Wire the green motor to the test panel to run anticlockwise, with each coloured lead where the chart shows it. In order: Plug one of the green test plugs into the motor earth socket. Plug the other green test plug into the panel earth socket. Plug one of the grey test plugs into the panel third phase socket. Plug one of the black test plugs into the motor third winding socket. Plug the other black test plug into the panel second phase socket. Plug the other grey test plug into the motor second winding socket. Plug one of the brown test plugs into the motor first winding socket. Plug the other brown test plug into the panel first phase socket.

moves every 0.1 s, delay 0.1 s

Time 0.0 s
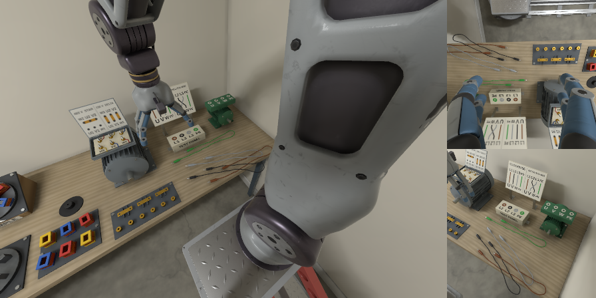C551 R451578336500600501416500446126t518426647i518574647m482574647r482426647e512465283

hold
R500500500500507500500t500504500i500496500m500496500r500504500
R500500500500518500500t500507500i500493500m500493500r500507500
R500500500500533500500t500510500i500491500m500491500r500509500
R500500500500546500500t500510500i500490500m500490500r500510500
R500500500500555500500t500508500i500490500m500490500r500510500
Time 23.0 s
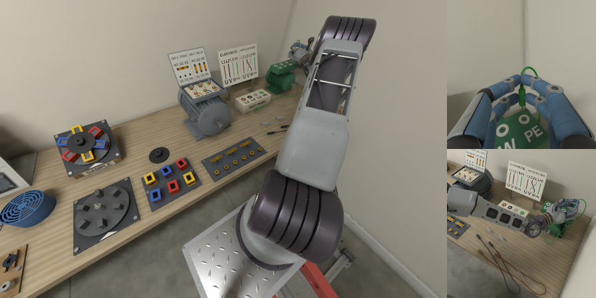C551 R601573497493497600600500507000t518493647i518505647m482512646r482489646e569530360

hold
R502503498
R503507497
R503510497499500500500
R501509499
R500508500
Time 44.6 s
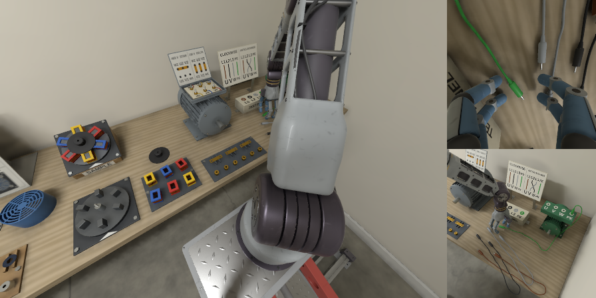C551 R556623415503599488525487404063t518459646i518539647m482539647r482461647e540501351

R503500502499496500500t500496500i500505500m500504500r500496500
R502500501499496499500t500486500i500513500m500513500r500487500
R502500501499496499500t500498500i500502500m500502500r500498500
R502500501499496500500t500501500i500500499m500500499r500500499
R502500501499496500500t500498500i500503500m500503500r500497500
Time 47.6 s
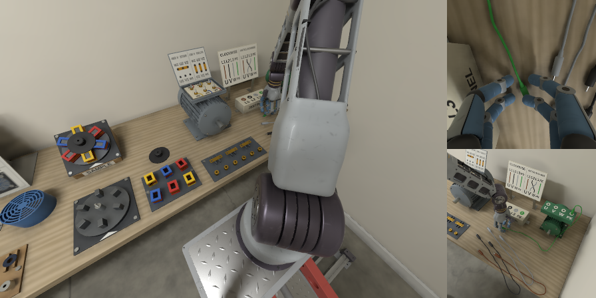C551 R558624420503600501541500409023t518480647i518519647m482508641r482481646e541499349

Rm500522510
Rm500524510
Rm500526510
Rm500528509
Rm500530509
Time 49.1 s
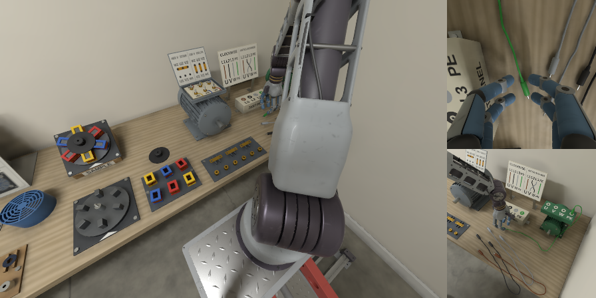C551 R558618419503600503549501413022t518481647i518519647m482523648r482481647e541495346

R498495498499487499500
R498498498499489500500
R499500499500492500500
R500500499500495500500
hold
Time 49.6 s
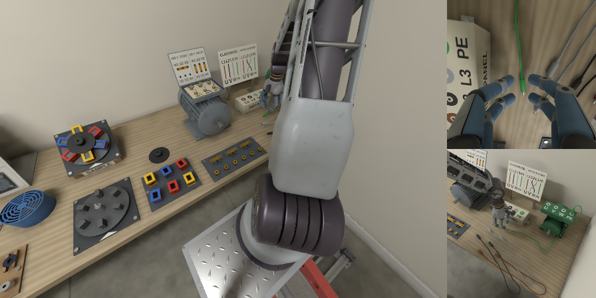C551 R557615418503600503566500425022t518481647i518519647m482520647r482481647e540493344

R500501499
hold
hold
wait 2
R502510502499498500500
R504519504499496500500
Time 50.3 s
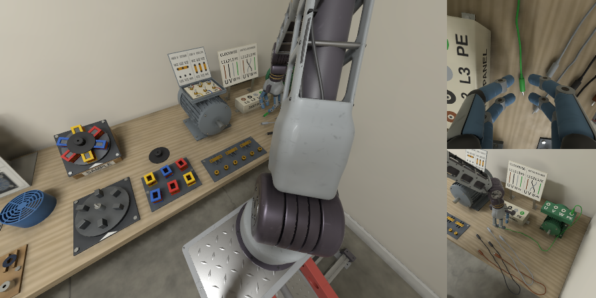C551 R557615418503600503567500426022t518481647i518519647m482520647r482481647e540493344

R504523504499496500500
R502518502500497500500
R501514501
R500510500t500503500i500497500m500498500r500502500
R500505500t500506500i500494500m500495500r500505500
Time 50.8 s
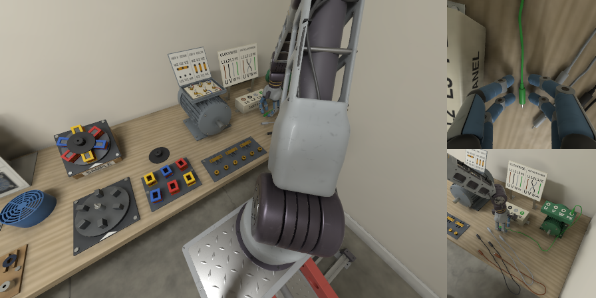C551 R558624419503600502571499430022t518481647i518519647m482520647r482481647e542499349

R500504500
Rt500506500i500494500m500495500r500505500
R500505500t500506500i500494500m500495500r500505500
Rt500506500i500494500m500495500
R500506500t500506499i500494499m500495500r500504500
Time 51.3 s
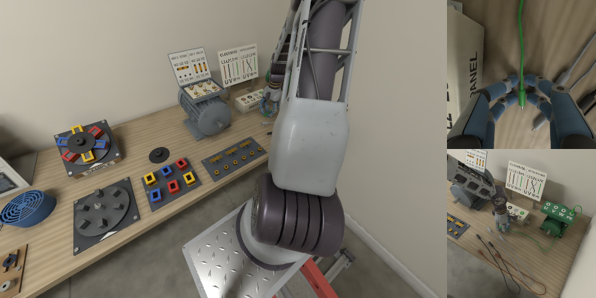C551 R558625420503600502571500430006t518489647i518512647m482516647r482485646e542499349

Rt501506499i500494499m500495500r500504500
R500508499t501506499i500493499m500495500r500504500
Rt500501499i500498499m500498500r500501500
R499509500t500506497i500492496m500494498r500506498
Rt500510495i500486493m500488495r500511495
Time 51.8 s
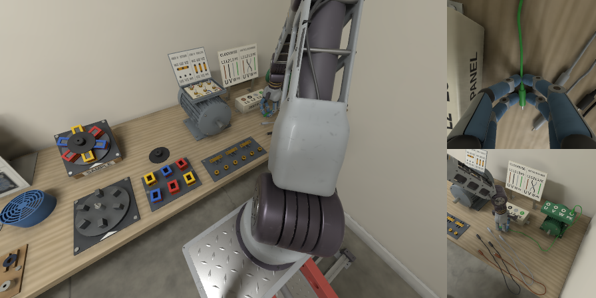C551 R558625420503600502571500430001t518492648i518509648m482514647r482488647e542499349

Rt501513494i500481492m500484494r500515494
R500508499
hold
R500507499i500482492
R499501500501500500500
R499494501502500500500
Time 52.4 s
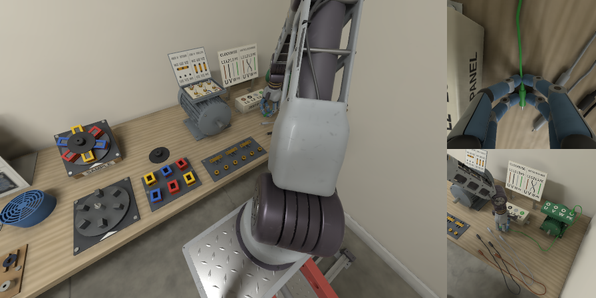C551 R558625420503600503571500429000t518493647i518509647m482513646r482490646e542499349

R499485502506498499500
R499478504509496498500
R498476506513494496500
R497477508515492495500
R497478509517491495500
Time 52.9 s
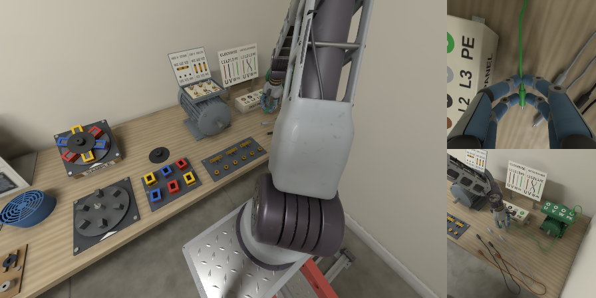C551 R558618421506599515574506433000t518493647i518509647m482513646r482490646e540493343

R497481511517491495500
R497483511517491494500
R496484512516490494500
R496486512516490494500
R497487513517491494500
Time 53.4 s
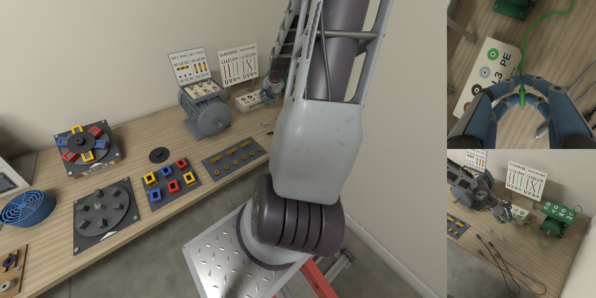C551 R556608428510589544585515450000t518493647i518509647m482513646r482490646e537485334

R498489512517491494500
R498490513517491494500
R497491513517491494500
R497492514517491494500
R497493513517491494500
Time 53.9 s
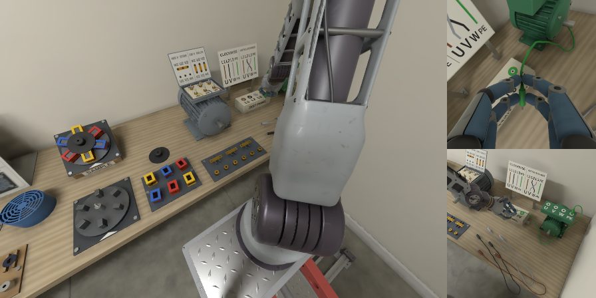C551 R555601435510571569594517469000t518493647i518509647m482513646r482490646e537483333

R498495513517492494500
R498496513517492495500
R499497513518492495500
R499498512518493494500
R498499512518493494500
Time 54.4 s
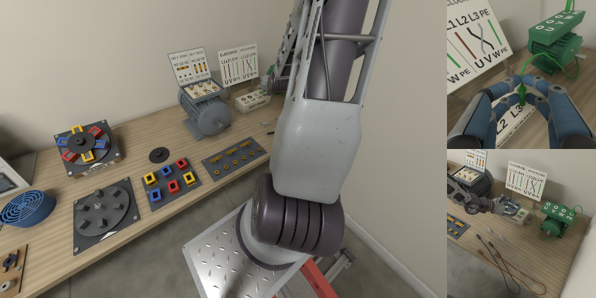C551 R554597442504547588598514488000t518493647i518509647m482513646r482490646e540488338

R498499512519493495500
R499501511519494495500
R500503509519495495500
R500504507519495495500
R500504505516496496500
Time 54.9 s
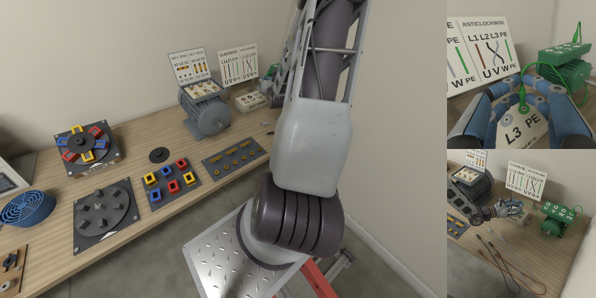C551 R553597448497516599600505502000t518493647i518509647m482513646r482490646e545500349

R499503504512497498500
R500503502508498499500
R500503502505499499500
hold
hold
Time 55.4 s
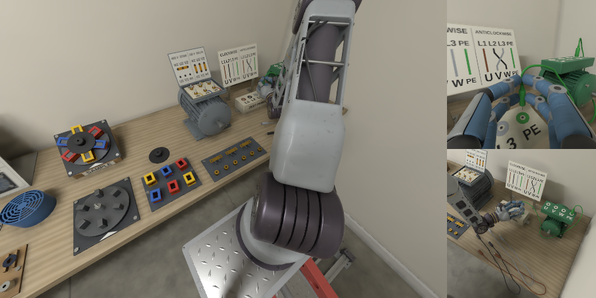C551 R553598450493497600600500507000t518493647i518509647m482513646r482490646e548511357

hold
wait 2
R500504499
R500508498501500500500
R500510498
R501509499
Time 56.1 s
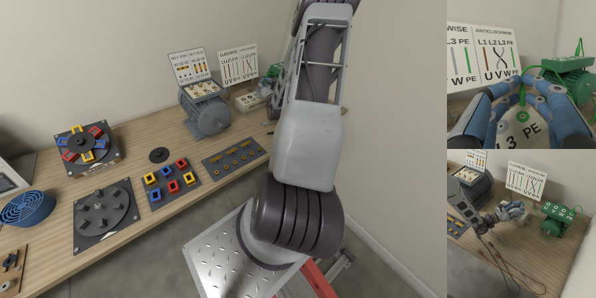C551 R552600450493496600600499507000t518493647i518509647m482513646r482490646e549512358

R501507500
R500508500
R500507500
R500507500
R500505500
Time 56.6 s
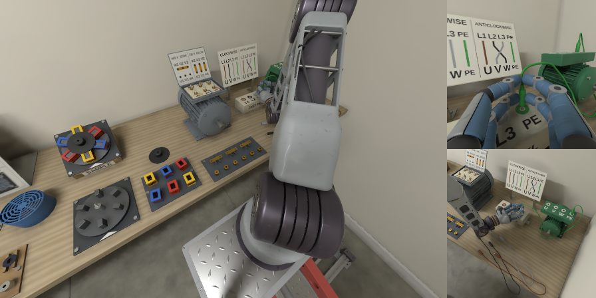C551 R553604449493496600600499507000t518493647i518509647m482513646r482490646e549516360

hold
hold
hold
R500504499t500520490i500472485m500476488r500524488
R500507499t500528483i500461474m500464478r500535478
R500509499t500530481i500459471m500462475r500537475
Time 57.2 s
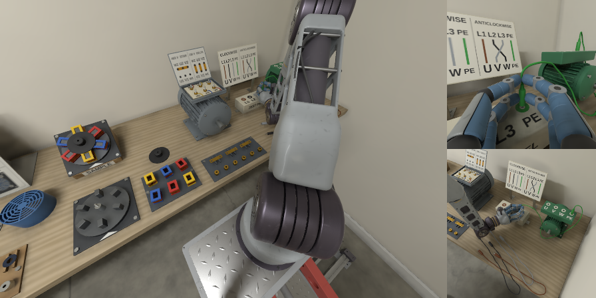C551 R553605449493496600600499507000t518493647i518509647m482512646r482490646e550517361

R500511499
R500512500
R500511501
R500511501
R500512501
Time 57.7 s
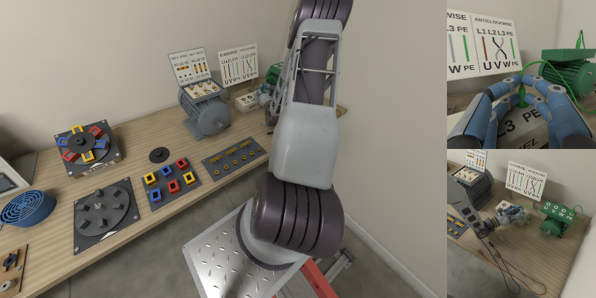C551 R553607449493495600600499507000t518493647i518508647m482511645r482491645e550519362

R500513501
R500514502
hold
hold
hold
R500509502
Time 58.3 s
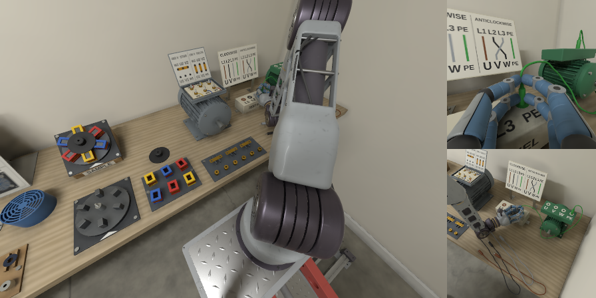C551 R553607450493494600600499507000t518493647i518508647m482511645r482491645e550520362

R500504502
R500500502
R500498502m500464477
Rt501520487i500471481m500473484r500526484
R501499502t501502496i500493494m500492496r500506496
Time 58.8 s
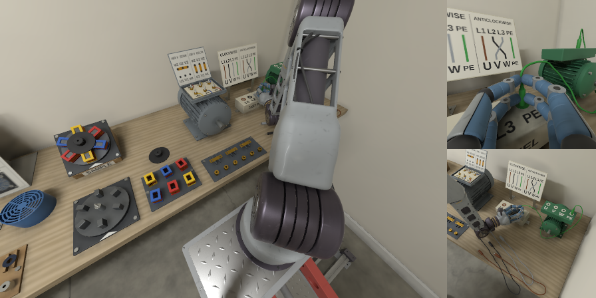C551 R553606449493496600600499507000t518493647i518508647m482511645r482491645e550518361

Rt501489500i500510500m500507501r500491501
Rt501488500i500513501m500509501r500489502
R500499501t500488501i500514502m500510502r500490502
Rt500495500i500507501m500505501r500494501
Rt500499500i500501500r500499500
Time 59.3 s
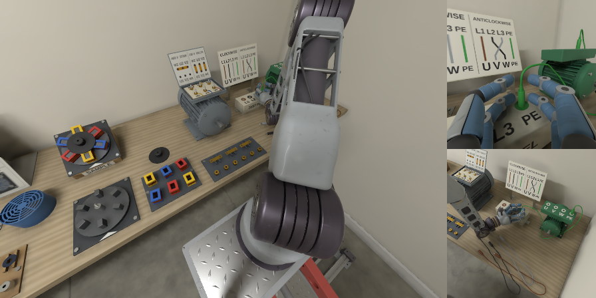C551 R553606450493496600600499507024t519480647i518520647m482520647r482480646e550518361

Rt500501500m500499500
R500500499
R501501497
R501500493498500501500
R501500489495501502500
R501498486492502504500
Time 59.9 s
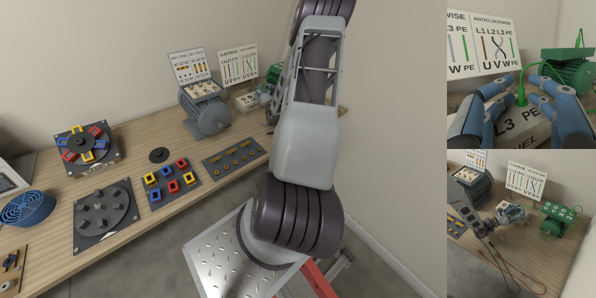C551 R553606448493498600600500507023t519480646i518520647m482519647r482480646e550517361

R500499484489502505500
R500497482486503507500
R500497480484504508500
R500495478483505509500
R500495478483506509500
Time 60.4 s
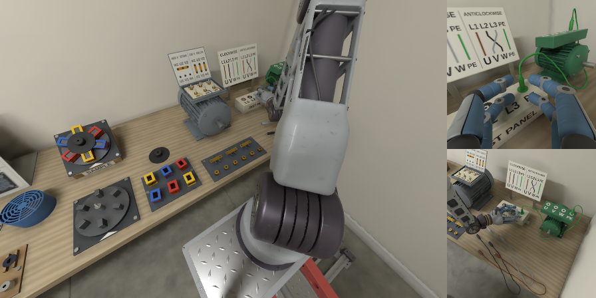C551 R553606439497519598599513500023t519480646i518520647m482519647r482480646e548505353

R499495479483506510500
R499496480484507510500
R499495480484508510500
R498496480484508510500
R498495480485509509500
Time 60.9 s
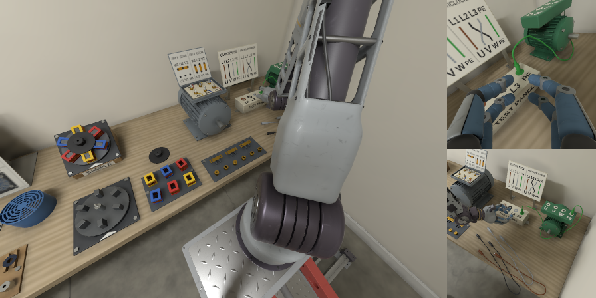C551 R553604428503546589594528483023t519480646i518520647m482519647r482480646e543489339

R499496481485509509500
R499496481485510509500
R499497482485511509500
R498497483486511509500
R498497484486511509500
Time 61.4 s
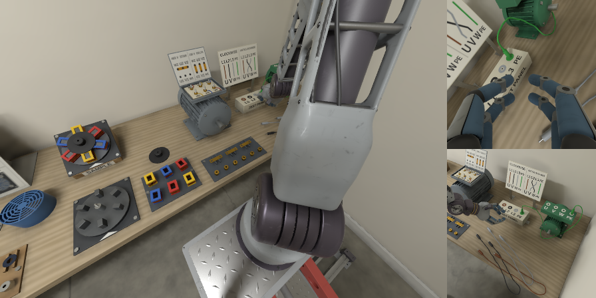C551 R552603418507568573584535459023t519480646i518520647m482519647r482480646e538479326

R499498484486512508500
R499498485486512508500
R499498486486513508500
R499498486486513507500
R498499487486513507500
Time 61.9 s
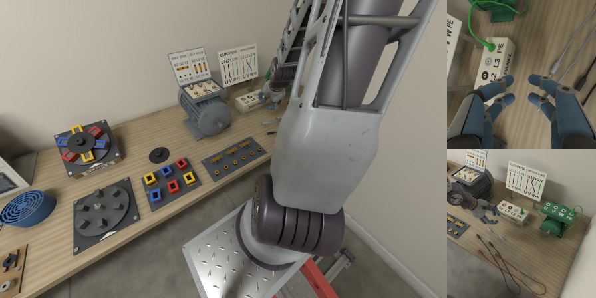C551 R552602409510584553567534434023t519480646i518520647m482519647r482480646e535475319

R498499488486513507500
R499500489487513507500
R499500490487513506500
R500500490486513505500
R499500492486513505500
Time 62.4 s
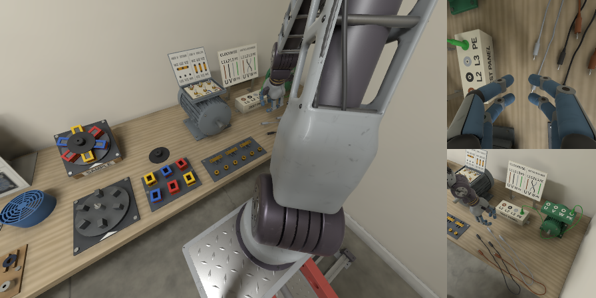C551 R551602403508595529546522414023t519480646i518520647m482519647r482480646e534475319

R500501493486514505500
R500501495486513504500
R500500497488511503500
R500500498491509502500
R500500499494506502500
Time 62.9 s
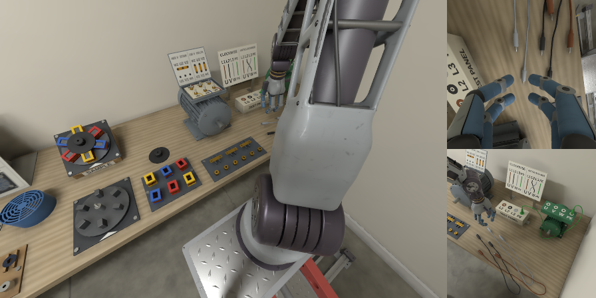C551 R551603399505600505524504403023t519480646i518520647m482519647r482480646e535478325

R500501500497503501500
hold
hold
R500499500500500500500
hold
hold
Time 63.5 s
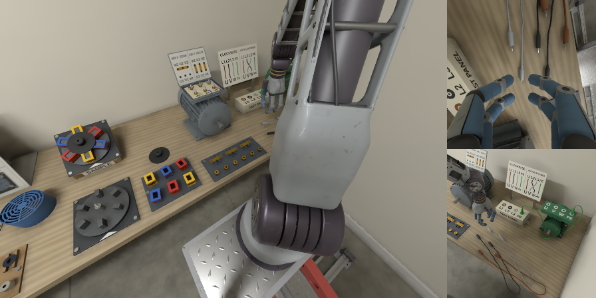C551 R551603399504600501520500402023t519480646i518520647m482519647r482480646e536479327

hold
R503508501
R506518501500501500500
R508531502499502500500
R508539502500502500500
R506538501500502500500
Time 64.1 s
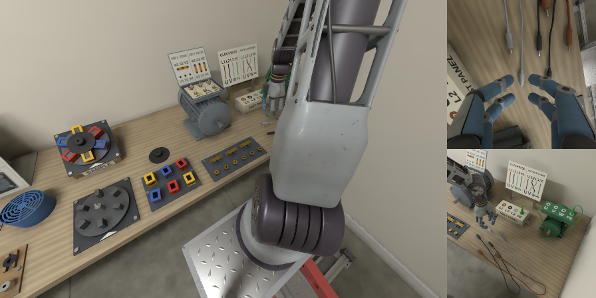C551 R553609399504600500519500402023t519480646i518520647m482519647r482480646e537482331

R504530499
R502521500
R501516500
R500511500
R500508500t500501500i500498500m500498500r500501500
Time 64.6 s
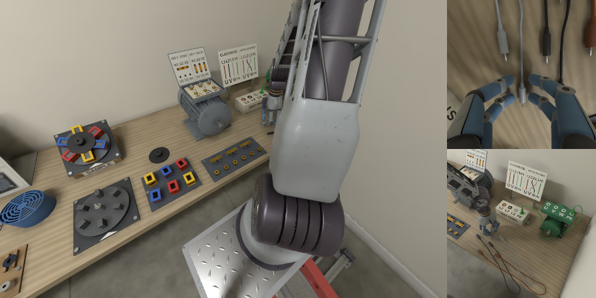C551 R555624399504600500517500401023t519480646i518520647m482519647r482480646e540489339

R500504500t500505500i500495500m500495500r500504500
Ri500495500
R500505500t500505500i500495500
Rt500505500i500495500m500495500r500504500
R500506500t500505500i500495500m500495500r500504500
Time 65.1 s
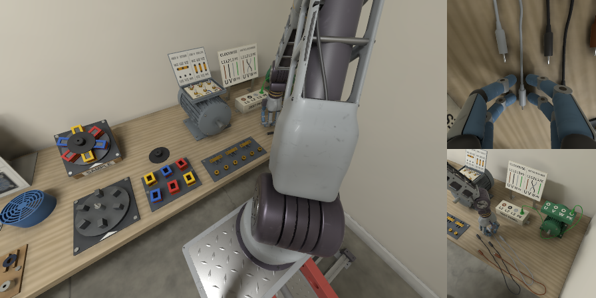C551 R555625399503600500517500402013t519485646i518515647m482518647r482482646e540490340

Rt500505500i500495500
R500507500t500505500i500495500m500495500r500504501
R500508500t500505500i500495500
R500509500t500505500i500494500r500504501
Rt500506499m500495500r500504500
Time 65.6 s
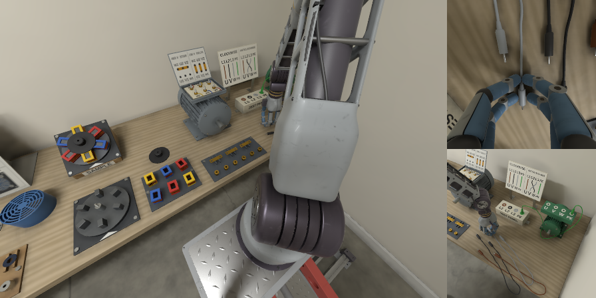C551 R555625400503600500517500401001t519492647i518509647m482516646r482486646e540490340

Rt500506499i500493499m500495500r500505500
Rt500502499i500497499m500499500
Rt500506498i500492497m500495499r500504499
R500510499t500510496i500486494m500489496r500510496
R500509499t500513493i500481491m500484493r500515493
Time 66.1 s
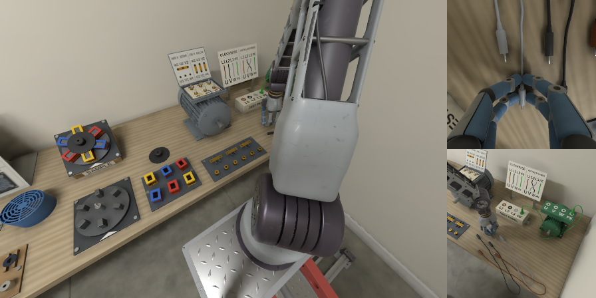C551 R555625400503600501517500401000t519494648i518509648m482514647r482488646e540490340

R500503500501500499500
R499496501502499499500t500513494
R499487504505497499500m500485494
R498480506508495499500
R497478508511492498500
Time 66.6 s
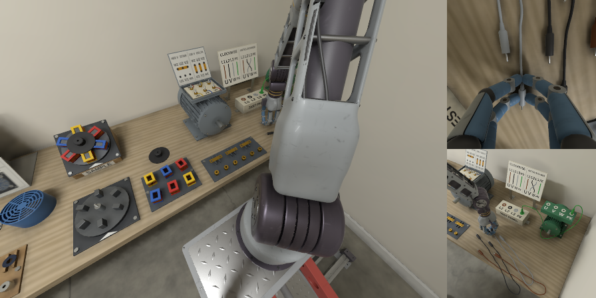C551 R555623400505600504519503402000t519494647i518509647m482513646r482490646e539488338

R496480510513489496500
R496481512514488495500
R495483514514487495500
R495485514514487495500
R495486515514487495500
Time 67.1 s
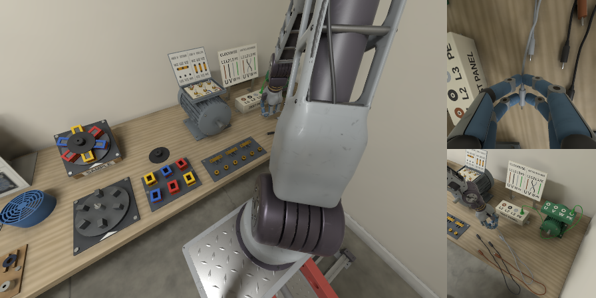C551 R553613406508596527537522410000t519495647i518508647m482513646r482490646e536481329

R496487515514488495500
R496488516514488494500
R496489516513487494500
R495490516513487493500
R495491516513488493500
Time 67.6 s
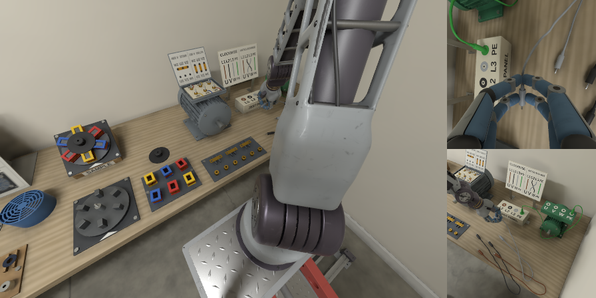C551 R551606415509586551559537428000t519495647i518508647m482513646r482490646e535478325

R495492516514489493500
R495492516514489492500
R496492516513488492500
R496494516513488491500
R496495516513489491500
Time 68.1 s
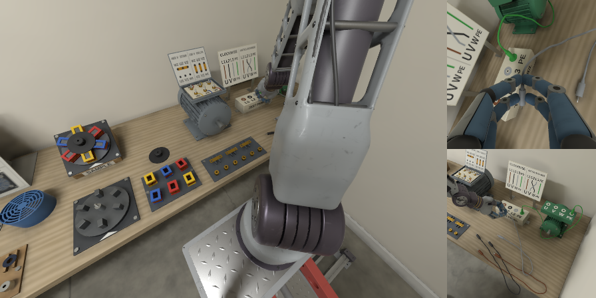C551 R548601424507570571577541451000t519495647i518508647m482513646r482490646e535479326

R496495516514490491500
R496495516514490491500
R497496515514490490500
R497497514514491490500
R497498514514492490500
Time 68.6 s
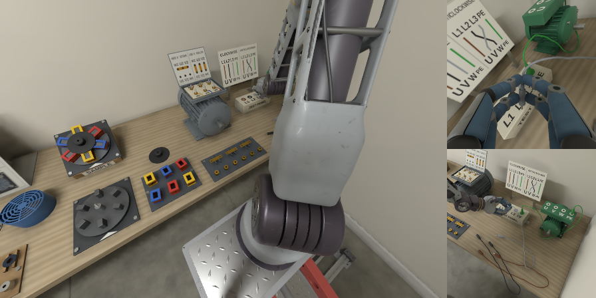C551 R546598432503551586590536476000t519495647i518508647m482513646r482490646e536483333

R497499514514492490500
R498500513515493490500
R498500512515493489500
R498501511515494489500
R499501510516494489500
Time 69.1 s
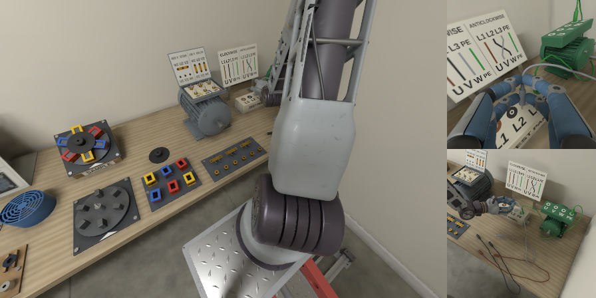C551 R545596439498528596598521496000t519495647i518508647m482513646r482490646e539492343

R499503509516495490500
R499504507516496490500
R499504505513497491500
R500504503510498493500
R500502502507499496500
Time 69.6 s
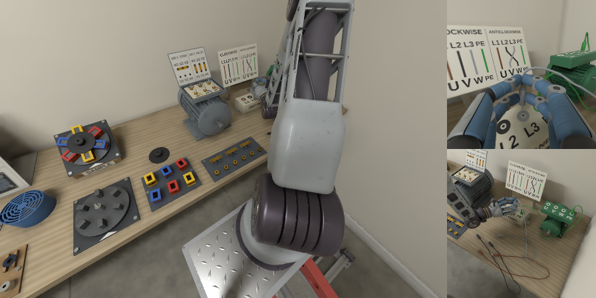C551 R544597443493503600600503507000t519495647i518508647m482513646r482490646e542505354

R500503501504500498500
hold
hold
hold
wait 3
R499505499500500499500
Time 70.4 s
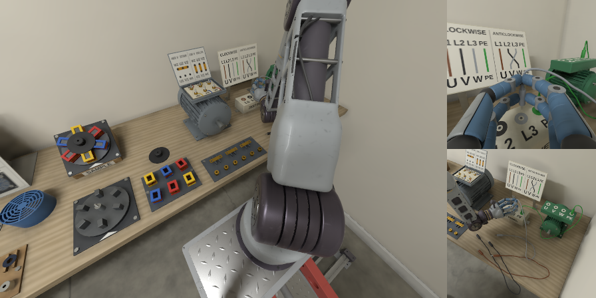C551 R544598444492497600600498508000t519495647i518508647m482513646r482490646e543509357

R498509498501500498500
R498511499
R499509500
R500508500
R500507500
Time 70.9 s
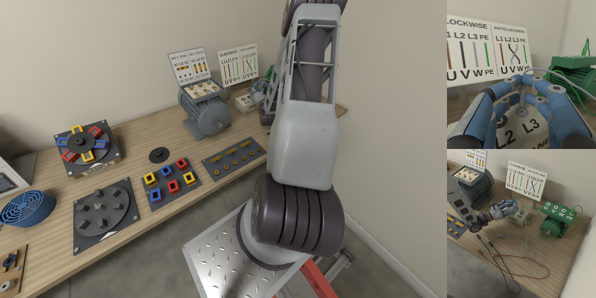C551 R543602444492496600600496508000t519495647i518508647m482513646r482490646e543512359

R500507500
R500507500
R500505500
hold
hold
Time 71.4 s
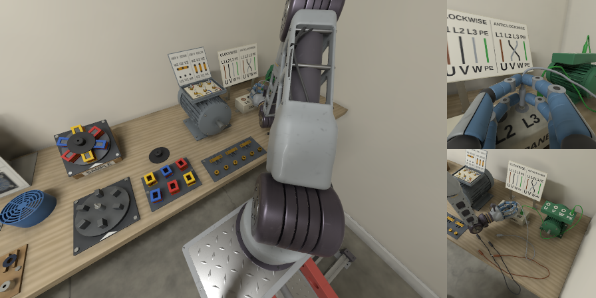C551 R543604444492496600600496508000t519495647i518508647m482513646r482490646e543515361

R500505499t500515493i500478489m500481492r500518492
R500508499t500523486i500467479m500469483r500529483
R500510499t499528481i500459471m500462476r500537476
R500510500i500459470m500462475r500536475
R500511500i500460471
